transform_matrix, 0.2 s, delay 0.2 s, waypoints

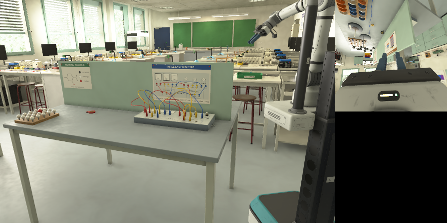R 388 207 500, 0 74 -67, -100 0 0, 24. Base. Camera -1176 1006 525, 95 -13 -29, -15 -99 -3
matrix: 0.001 -1.000 -0.001 0.388 -0.668 -0.001 0.744 0.207 -0.744 0.000 -0.668 0.500; gripper: 0.024
base: 0.000 0.000 0.000

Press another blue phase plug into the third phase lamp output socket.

matrix: 0.001 -1.000 -0.001 0.388 -0.668 -0.002 0.744 0.207 -0.744 0.000 -0.668 0.501
base: 0.050 -0.001 0.082
